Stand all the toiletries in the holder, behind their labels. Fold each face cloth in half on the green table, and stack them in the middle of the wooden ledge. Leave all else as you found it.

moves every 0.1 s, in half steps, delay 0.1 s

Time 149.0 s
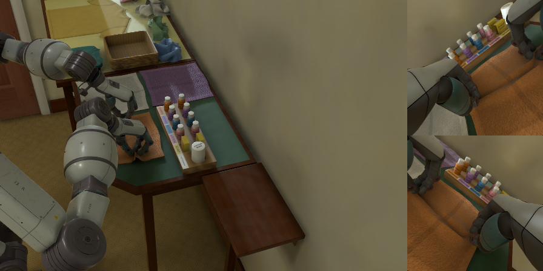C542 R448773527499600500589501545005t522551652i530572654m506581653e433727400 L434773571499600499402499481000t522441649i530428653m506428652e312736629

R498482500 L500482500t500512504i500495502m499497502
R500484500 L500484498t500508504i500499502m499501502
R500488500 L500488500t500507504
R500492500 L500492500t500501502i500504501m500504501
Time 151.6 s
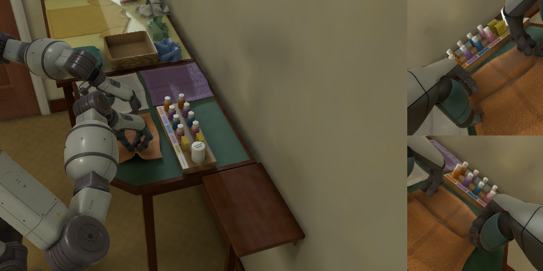C542 R448768527499600500589501545005t522551652i530572654m506581653e435725400 L435773571499600499402499481044t521474653i530410654m506410654e313737628

L500502500
L500506500
L500508500
L500510500
L500510500
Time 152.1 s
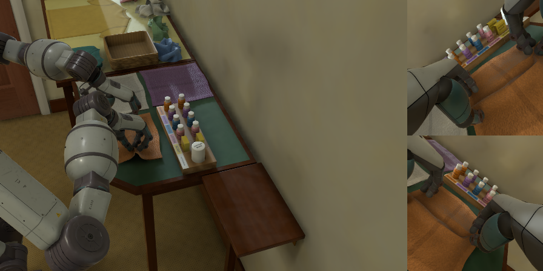C542 R448768527499600500589501545005t522551652i530572654m506581653e435725400 L435774571499600499402499481044t521474653i530410654m506410654e313737627

L500512500
L500510500
L500510500
L500506500
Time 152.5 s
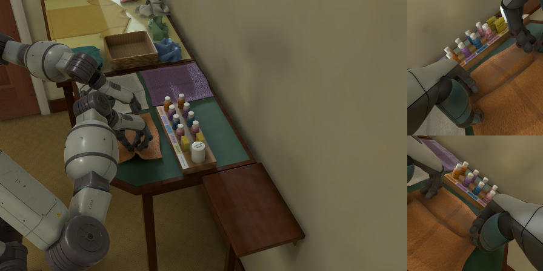C542 R448768527499600500589501545005t522551652i530572654m506581653e435725400 L435776571499600499402499481044t521474653i530410654m506410654e312738627

L500504500
Lm500499500
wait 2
Lt500497500i500502500m500503500
Lt500496500i500504500m500504500
hold
Lt500496500i500504500m500504500
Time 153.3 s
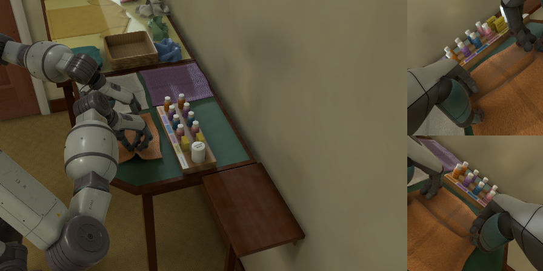C542 R448768527499600500589501545005t522551652i530572654m506581653e435725400 L435776571499600499402499481041t521473653i530411654m506411654e312738627

Li500504500m500504500
Lt500497500i500504500m500505500
Lt500497500i500505500m500505500
Lt500496500i500505500m500505500
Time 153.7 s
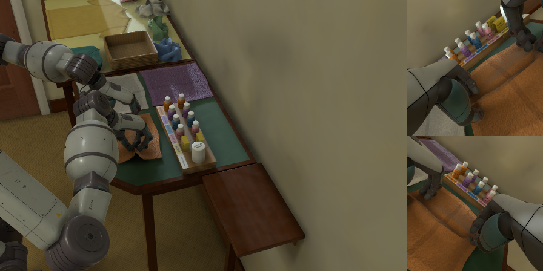C542 R448768527499600500589501545005t522551652i530572654m506581653e435725400 L435776571499600499402499481035t521470653i530415655m506415654e312738627

Lt500496500i500505500m500505500
Lt500496500i500505500m500506500
Lt500496500i500506500m500506500
Lt500496500i500506499m500506499
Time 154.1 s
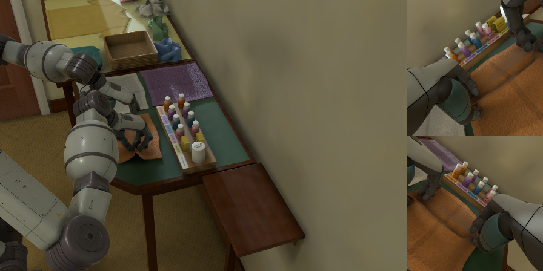C542 R448768527499600500589501545005t522551652i530572654m506581653e435725400 L435776571499600499402499481026t521466653i530420655m506419655e312738627

Lt500496500i500507499m500507499
Lt500496500i500506500m500507499
Lt500495500
Lt500495500i500505500m500505500
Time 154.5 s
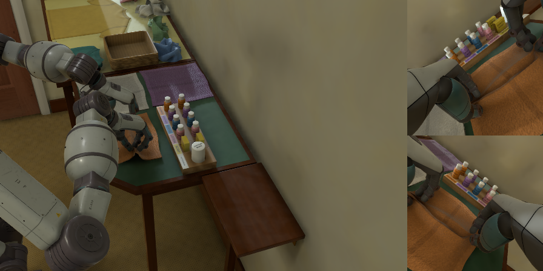C542 R448768527499600500589501545005t522551652i530572654m506581653e435725400 L435776571499600499402499481017t522463653i530425655m506425655e312738627

Lt500495500i500508499m500505500
Lt500494500m500505500
Lt500494499i500507499m500506499
Lt499493499i499507499m500506499
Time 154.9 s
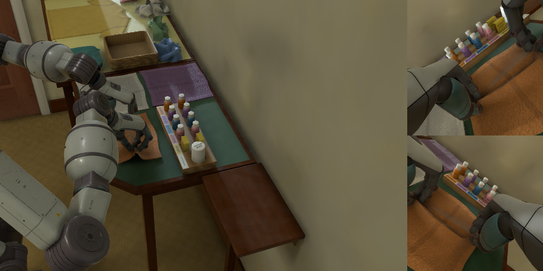C542 R448768527499600500589501545005t522551652i530572654m506581653e435725400 L435776571499600499402499480008t522459654i530431655m506430655e312738627

Lt499497499m500506499
Li500501499m500506499
Lm500506499
Lt500490497i500506498m500502498
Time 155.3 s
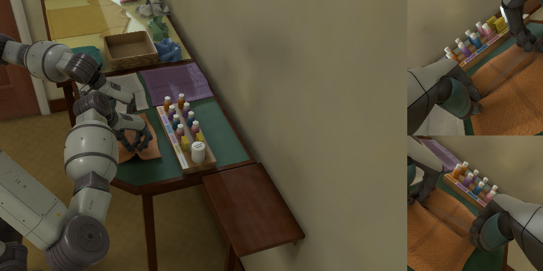C542 R448768527499600500589501545005t522552652i530572654m506581653e435725400 L435776571499600499402499480004t522459654i530434655m506434655e312738627

Lt501483495i499511497m501504497
Lt502478493i499514495m501505496
hold
hold
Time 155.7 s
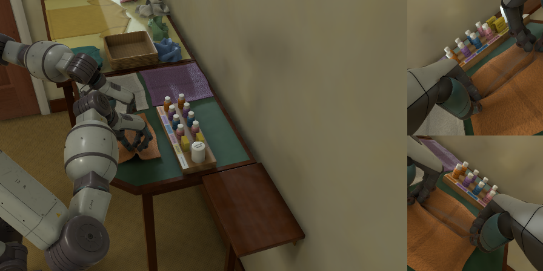C542 R448768527499600500589501545005t522552652i530572654m506581653e435725400 L435776571499600499402499481001t522457654i530435655m506435654e312738627

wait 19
L500500500
L500498500
L500494500
L500488500
L500484500
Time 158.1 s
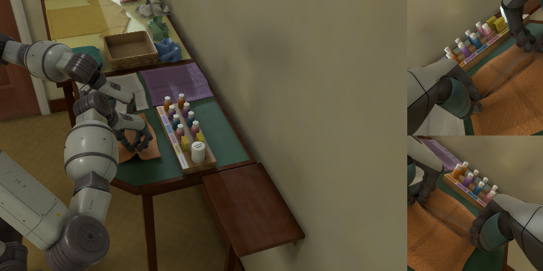C542 R448768527499600500589501545005t522552652i530572654m506581653e435725400 L435776571499600499402498481001t522457654i530435655m506435654e312738627

L500480500
L500478500
R500498500 L500478500
R500496500 L500478500500502502500
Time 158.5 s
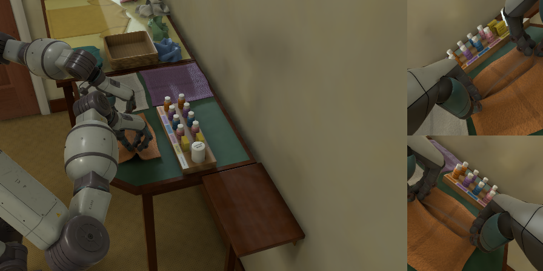C542 R448768527499600500589501545004t522552652i530572654m506581653e435725400 L435771571499600499402499481001t522456654i530435655m506435654e313737628

R500492500 L500478500
R500490500 L502476500
R500486500 L500478500
R500482500 L500478500
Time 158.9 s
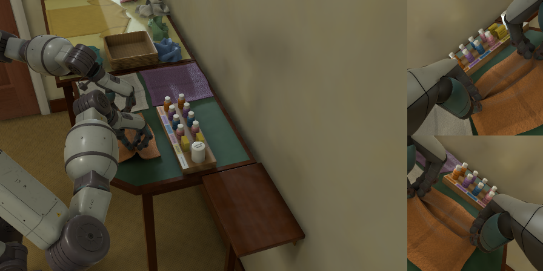C542 R448767527499600500589501545004t522552652i530572654m506581653e435725400 L435767571498600499402498481001t522456654i530435655m506435654e315736629

R500478500 L500480500
R500476500 L500480500
R500476500 L500480500
R500480500 L500482500
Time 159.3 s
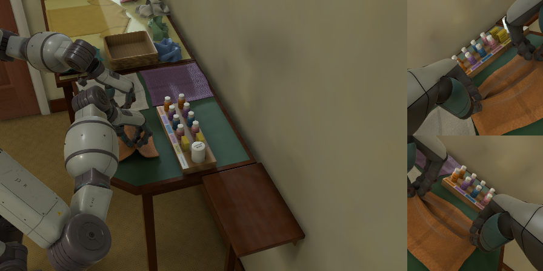C542 R448763527499600500589501545004t522552652i530572654m506581653e436724401 L435763571498600499402498481001t522456654i530435655m506435654e316736629

R500484500 L500484500
R500488500 L500488500
R500490500 L500492500
R500494500 L500496500
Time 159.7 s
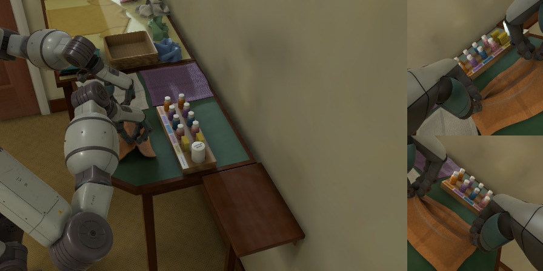C542 R449759527499600500589501545004t522552652i530572654m506581653e437723401 L435760571498600499402498481001t522456654i530435655m506435654e317735630

hold
L500498502
Le503494506
hold
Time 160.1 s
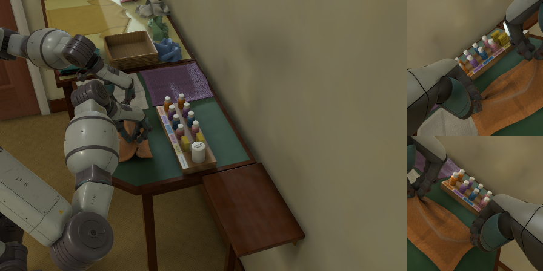C542 R449759527499600500589501545004t521552651i530572654m506581653e437723401 L435759571498600499402498481001t522456654i530435655m506435654e318735630

hold
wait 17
R500496500 L500498500
R500494500 L500496500
R502490502e509490502 L502490500
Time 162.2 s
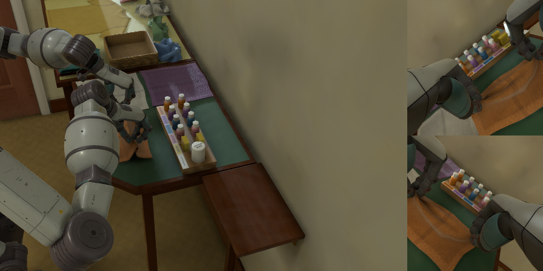C542 R449759527499600500589501545004t521552651i530572654m506581653e438723401 L435759571498600499402498481001t522456654i530435655m506435654e318734631

R502488502 L502486502
R504480501 L502480502
R504478499 L502476502
R504474499 L504472501
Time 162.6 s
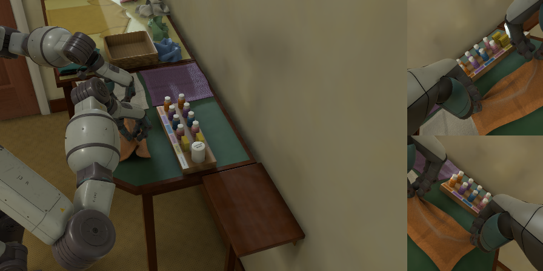C542 R449755528499600500589501545004t521552651i530572654m506581653e439721402 L435756571498600499402498481001t522456654i530435655m506435654e320733631

R504474501498498502500 L504472501
R504474501 L504472501500498500500
R504474501 L502474502
R504478501 L502480502
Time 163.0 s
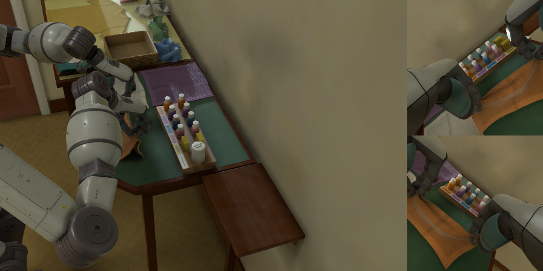C542 R450751528498600499589502546004t521552651i530572654m506581653e441719403 L436751571498600499402498481001t522456654i530435655m506435654e322733632

R502482502 L502484502
R502490500 L502488502
R500494500 L502492502
L500496500
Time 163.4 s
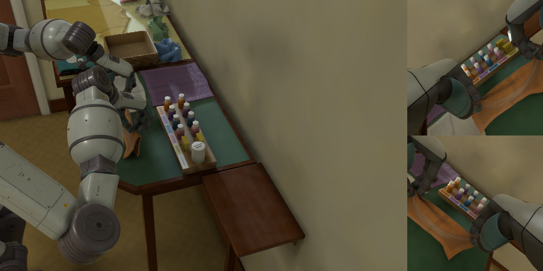C542 R450747528498600499589502546004t521552651i530572654m506581653e442718404 L436747572498600499402498481001t522456654i530435655m506435654e324732632

R500498500
hold
hold
hold
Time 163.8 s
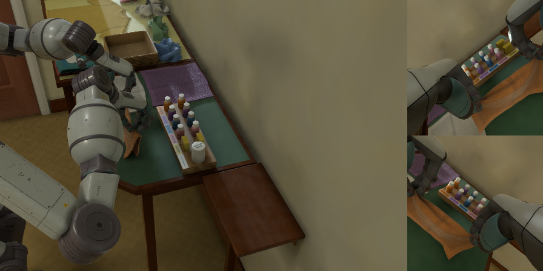C542 R451747528498600499589502546004t521552651i530572654m506581653e442718404 L436747572498600499402498481001t522456654i530435655m506435654e324732632

hold
hold
hold
hold
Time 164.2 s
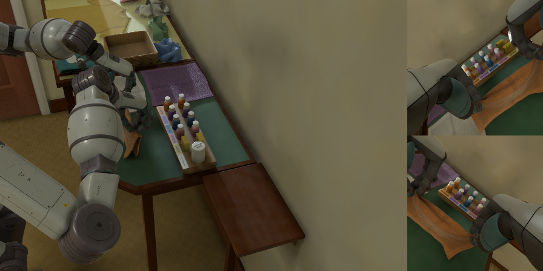C542 R451747528498600499589502546004t521552651i530572654m506581653e442718404 L436747572498600499402498481001t522456654i530435655m506435654e324732632

hold
hold
hold
hold
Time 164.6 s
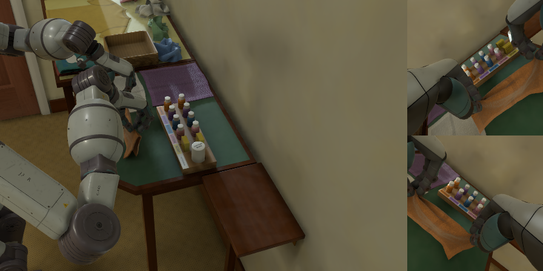C542 R451747528498600499589502546004t521552651i530572654m506581653e442718404 L436747572498600499402498481001t522456654i530435655m506435654e324732632

hold
hold
hold
hold
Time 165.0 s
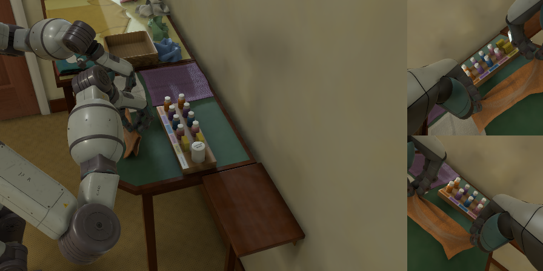C542 R451747528498600499589502546004t521552651i530572654m506581653e442718404 L436747572498600499402498481001t522456654i530435655m506435654e324732632

hold
R502498500502500498500 L502500500502500498500
R504498501503500493500 L504498501503500495500
R508498500504500489500 L508498500504500491500
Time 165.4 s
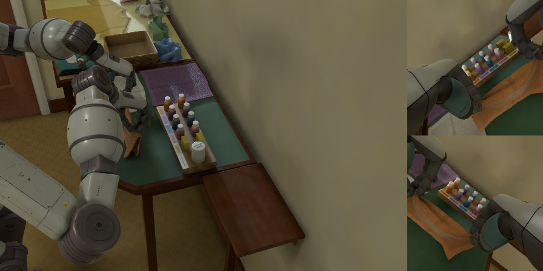C542 R451747528500600500589500546004t521552651i530572654m506581653e442718403 L437747572500600500402500481001t522456654i530435655m506435654e324732632

R510498500506500487500e498496490 L511496502505500485500
R515496501506500480500e497496486 L515496501506500480500
R518494501508500476500 L517494503508500476500
R521494502509500474500 L521494502509502474500
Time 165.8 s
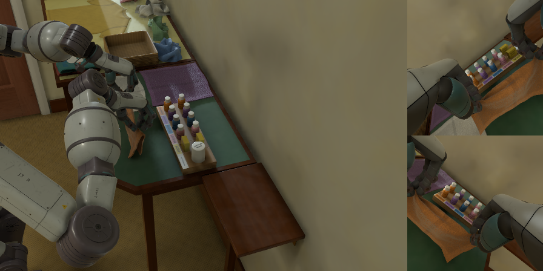C542 R454746528512599504588487546004t521552651i530572654m506581653e441718401 L440746572512599504403512481001t522456653i530435655m506435654e321733631

R522496500509500474500 L521494502509502474500
R521494502509500474500 L521496502509500474500
R521494502509500474500 L521496504509500472500
R521496502511500473500e489504484 L521498502509500472500e472510491
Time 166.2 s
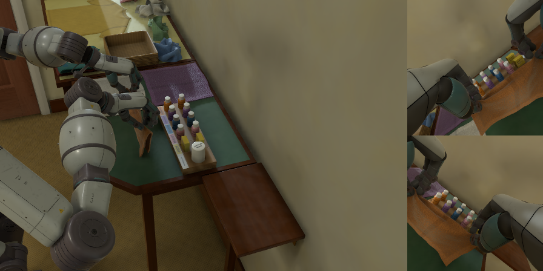C542 R459744529529595510584469544004t521552651i530572654m506581653e439719398 L445744573529595510406531483000t522456653i530435655m506435654e316735630

R521498502509500474500e489504484 L521496504509500474500e474510491
R518498501508500476500e490506488 L519496503508500478500e479512488
R516498501506500480500e488506492 L515498503506500480500e481512487
R510498500506500487500e493504493 L511500502506500487500
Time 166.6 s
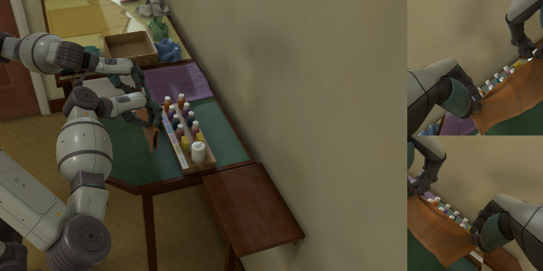C542 R464743529544588515578454542004t521553651i530572654m506581653e437720396 L450743574544589515412546485000t522455653i530435655m506435654e312737628

R506498501504500491500 L506500501504500491500
hold
R502502500 L500500500500500498500
hold
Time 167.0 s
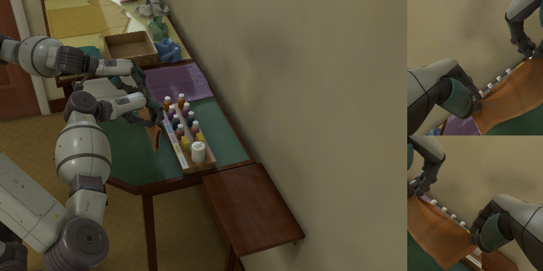C542 R465743530548586517576450541004t521553651i530572654m506581653e436721395 L451743574547587517414549485000t522455653i530435655m506435654e311738627

L500500500
hold
R500500500
hold
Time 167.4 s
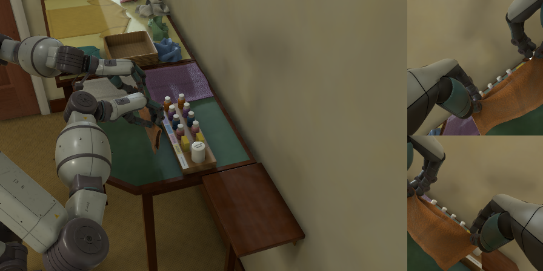C542 R465743530548586517576450541004t521553651i530572654m506581653e436721395 L451743574547587517414549485000t522455653i530435655m506435654e311738627

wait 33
R498502498 L498502498
R496506499 L496506499
R493510497 L493510497
R489514496 L489514496
R485518495 L485518495
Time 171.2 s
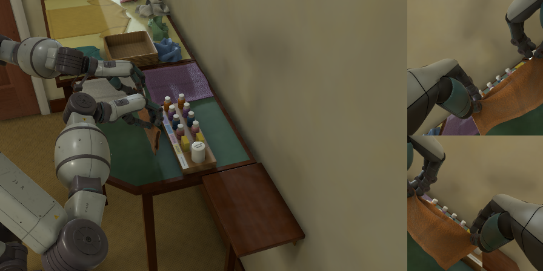C542 R464745529547586517576450541004t521553651i530572654m506581653e435721395 L450744574547587516414549485000t522455653i530435655m506435654e310738627

R483522495 L482522493
R480524494498502500500 L480524492
R478526492 L478526492
R478526492e489508496 L478526492
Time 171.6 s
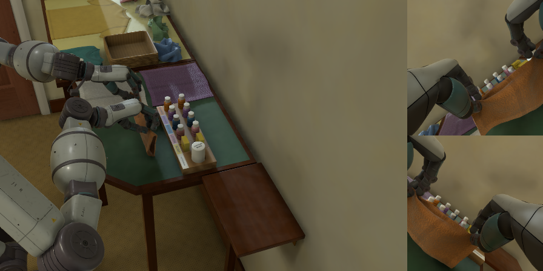C542 R460749528547587516577451541004t521553651i530572654m506581653e433724394 L446749572547587517414550485000t522455653i530435655m506435654e305739625

R478526494 L478526494
R478524492500500502500 L478526492498500502500
R476526492499500504500 L476526492
R478522492 L476524492
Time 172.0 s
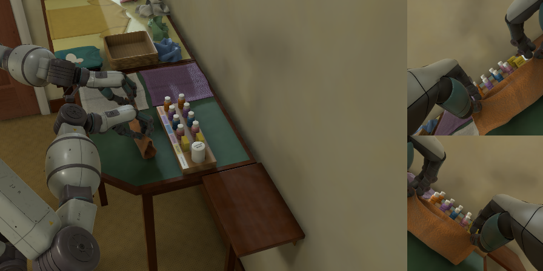C542 R456754527547587516577451541004t521553651i530572654m506581653e430726393 L442754571547587516414549485000t522455653i530435655m506435654e300740624

R476524492498500502500 L476524492500500502500e480496500
R476526492 L476524492
R476524492498500502500 L478522492498500502500
R476524492e491504494 L478524492499500504500
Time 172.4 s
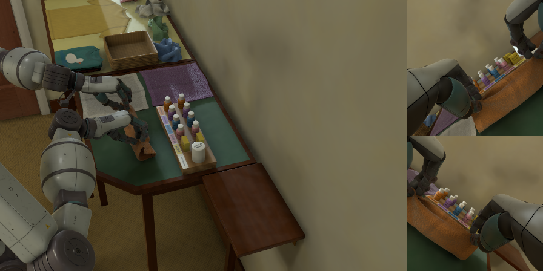C542 R451759525545588515578453541004t521553651i530572654m506581653e427729391 L436759569546588516413548485000t522455653i530435655m506435654e294739623

R476524490498500502500e492504491 L476524492
R478524490498500502500 L476524492
R476526490499500504500 L476526490498500502500
R476522492 L478522492498500502500
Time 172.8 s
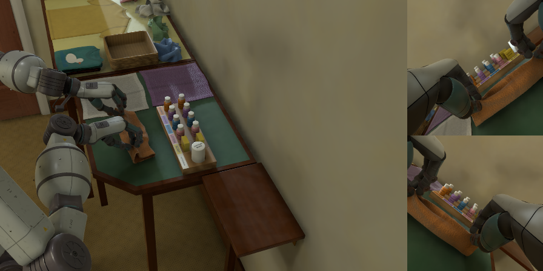C542 R446764523544589514579454542004t521553651i530572654m506581653e425730390 L432764568544588516413546485000t522455653i530435655m506435654e291739622

R476522492499500504500 L476522492499500504500
R476522492497500507500 L476522492497500507500
R478520492497500507500 L476520490498500509500
R476522492498500509500e495502495 L476522490498500509500
